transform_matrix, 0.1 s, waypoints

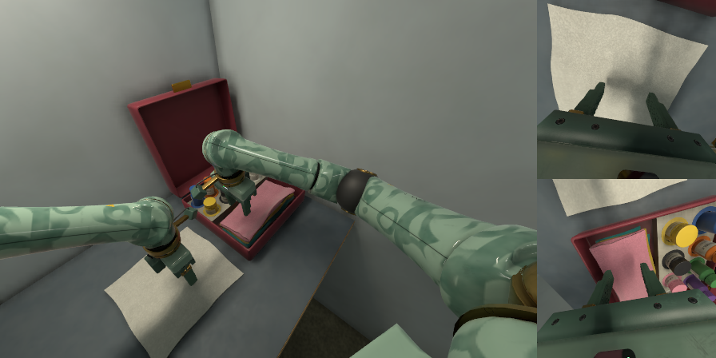R 534 -128 121, 9 -9 -99, 90 44 4, 48. L 459 59 47, 1 -2 -100, -90 -44 0, 73. Camera 149 -36 565, 68 -32 -66, -43 -90 0
right matrix: -0.436 0.896 0.086 0.534 0.892 0.442 -0.090 -0.128 -0.119 0.038 -0.992 0.121; gripper: 0.048
left matrix: 0.438 -0.899 0.013 0.459 -0.899 -0.438 -0.016 0.059 0.020 -0.005 -1.000 0.047; gripper: 0.073

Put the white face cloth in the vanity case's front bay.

right matrix: -0.440 0.889 0.127 0.526 0.887 0.452 -0.089 -0.090 -0.136 0.073 -0.988 0.117
left matrix: 0.437 -0.899 0.029 0.454 -0.897 -0.438 -0.062 0.082 0.069 0.002 -0.998 0.049; gripper: 0.066
